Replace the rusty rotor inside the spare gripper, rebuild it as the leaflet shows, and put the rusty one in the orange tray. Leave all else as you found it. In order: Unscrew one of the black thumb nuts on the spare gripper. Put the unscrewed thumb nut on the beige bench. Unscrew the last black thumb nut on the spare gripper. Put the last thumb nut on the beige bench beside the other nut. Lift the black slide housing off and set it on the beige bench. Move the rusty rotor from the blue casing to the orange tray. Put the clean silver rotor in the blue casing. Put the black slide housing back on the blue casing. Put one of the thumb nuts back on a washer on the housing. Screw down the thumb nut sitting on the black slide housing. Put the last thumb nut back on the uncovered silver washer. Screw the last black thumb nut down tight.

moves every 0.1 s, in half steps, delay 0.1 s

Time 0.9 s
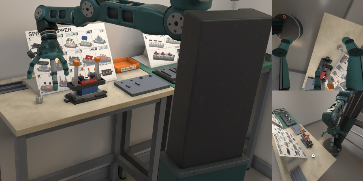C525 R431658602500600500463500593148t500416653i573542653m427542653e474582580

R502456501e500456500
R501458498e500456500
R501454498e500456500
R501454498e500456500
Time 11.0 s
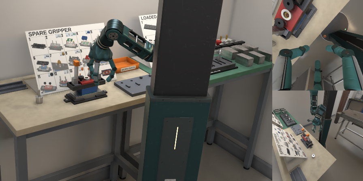C525 R477669631500600500572499431055t500464653i531518653m469518653e547640636

hold
hold
hold
hold
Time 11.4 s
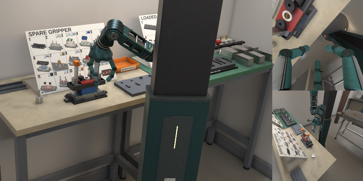C525 R477669631500600500572500431055t500464653i531518653m469518653e547640636

E502503
E511517
E522536
E528546
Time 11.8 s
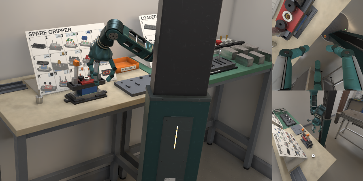C525 R477669631500600500572500431055t500464653i531518653m469518653e547640636

E523537
hold
hold
hold
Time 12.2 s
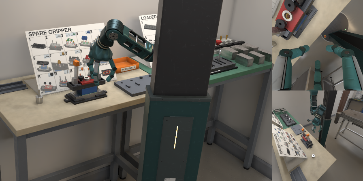C525 R477669631500600500572500431055t500464653i531518653m469518653e546640636

hold
hold
hold
R497502514500498500500
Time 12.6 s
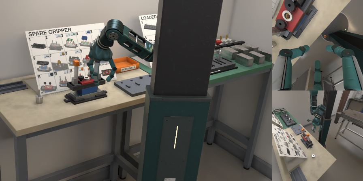C525 R477669631500600500572500431055t500464653i531518653m469518653e546640636

R494504529500494500500
R491506547500492500500
R487506563500488500500
R483510579500486500500
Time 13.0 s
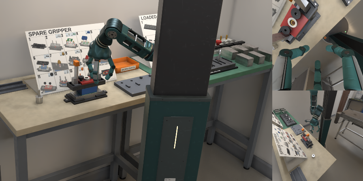C525 R475670639500600500576500434055t500464653i531518653m469518653e547640637

R483512588500484500500
R483510588501484503500
R483508579501484503500
R485506562502488501500
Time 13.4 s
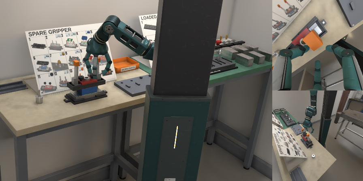C525 R472673657500600499583499444055t500464653i531518653m469518653e547640637

R489506546502492501500
R494508529502494501500
R499508515
R500504504
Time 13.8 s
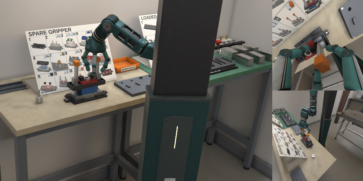C525 R470674666500600500586500449055t500464653i531518653m469518653e544640639

hold
hold
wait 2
R524502492
R545506487
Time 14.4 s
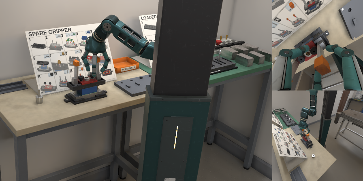C525 R470675666500600500586500449055t500464653i531518653m469518653e544640639

R537512490
R513516496
R489512499
R478512495
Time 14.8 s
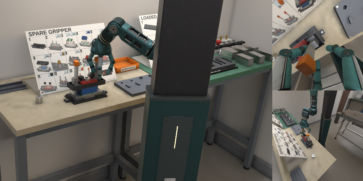C525 R476676664499600501586501449055t500464652i531518653m469518653e551640636

R474510484t500498501
R482510475t500495502
R495510470t500494502
R507508470t500493503
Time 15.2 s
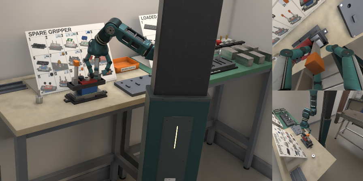C525 R472676662499600501586502449053t500467651i531518653m469518653e549640637

R509500478t500494502
R505492491
R498492512
R497494528t500502500
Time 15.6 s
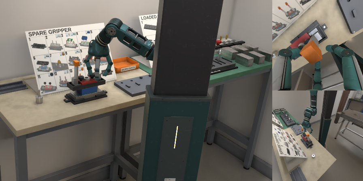C525 R473675658499600501586501449058t500461653i531518653m469518653e550640637

R510500528t500503499
R523504521
R519510512
R505516503
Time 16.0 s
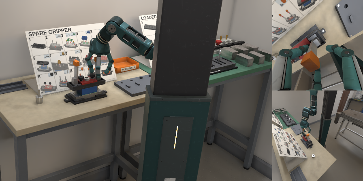C525 R475675664500600500586500449056t500463653i531518653m469518653e550640637

R489512499
R479512496
R476510485
R482510475t500495502
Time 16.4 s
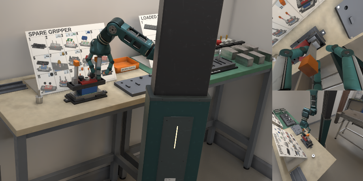C525 R474676664499600501586502449053t500468651i531518653m469518653e549640637

R494510468t500494503
R507508470t500493503
R509500478
R505492491t500496501
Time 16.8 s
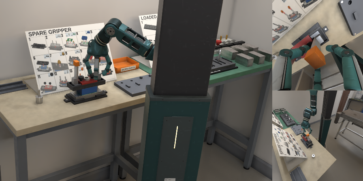C525 R472676660498600502586502449056t500464653i531518653m469518653e549640637

R497492510t500499500
R498494526t500502500
R512500529t500503499
R522504523t500503499
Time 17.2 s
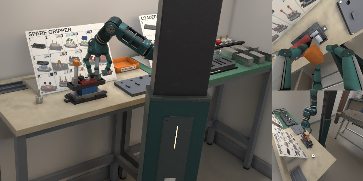C525 R473675662500600500586500449057t500461654i531518653m469518653e549640637

R519512512t500502499
R505516503
R489512499
R480512494
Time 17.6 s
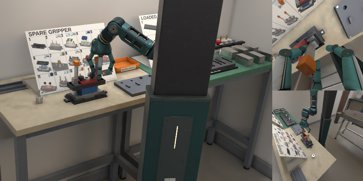C525 R476676664499600500586501449055t500464652i531518653m469518653e551640636

R476510485
R482510475t500496502
R494510468t500495502
R508508468
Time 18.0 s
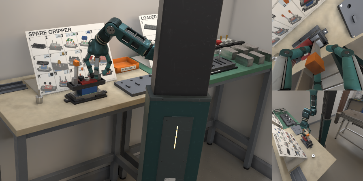C525 R472676663499600501586502449053t500467651i531518653m469518653e548640637

R509500478t500495502
R504492493
R487490525
R474494550t500502500
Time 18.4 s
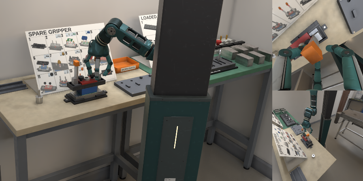C525 R473675659500600501586501449057t500461653i531518653m469518653e548640637

R481498540t500502499
R493500517t500502499
hold
hold
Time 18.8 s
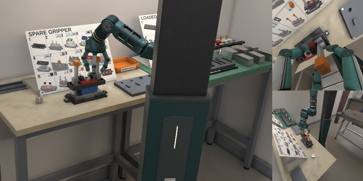C525 R469675666500600500586500449056t500463653i531518653m469518653e544640639

hold
hold
R523502494
R544504489
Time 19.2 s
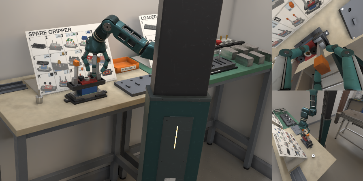C525 R470675666500600500586500449056t500463653i531518653m469518653e544640639

R537512490
R513516496
R489512499
R478512495
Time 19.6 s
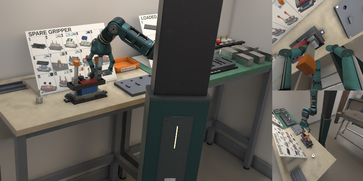C525 R476676664499600501586502449056t500464652i531518653m469518653e550640637

R474510484t500499501
R482510475
R498510470t500496502
R509508471t500496502
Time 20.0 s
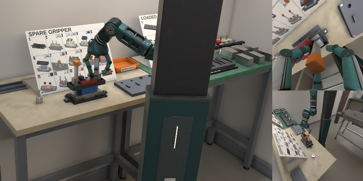C525 R471676662498600501586502449054t500466652i531518653m469518653e549640637

R510500480t500497502
R506492492t500500501
R501492512t500502500
R500494527t500502499
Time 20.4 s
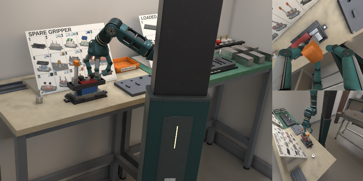C525 R473675658499600501586501449057t500461654i531518653m469518653e549640637

R512500529t500502499
R522504523
R517512511
R505516503
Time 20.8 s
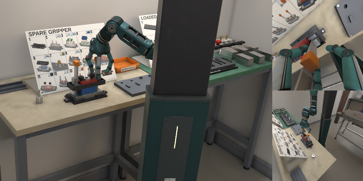C525 R475675664500600500586500449056t500463653i531518653m469518653e550640637

R489512499
R479512496
R476510485
R482510475t500496502
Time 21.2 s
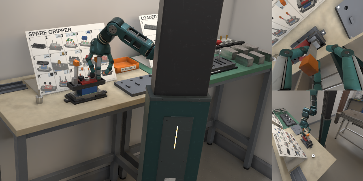C525 R474676664499600501586502449053t500467651i531518653m469518653e549640637

R496510469t500495502
R508508468t500494502
R509500478
R505492491t500497501
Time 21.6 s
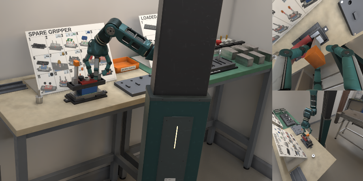C525 R472676660498600502586502449056t500463652i531518653m469518653e549640637

R499492511t500500501
R500494527t500502500
R511500531t500503499
R522504523
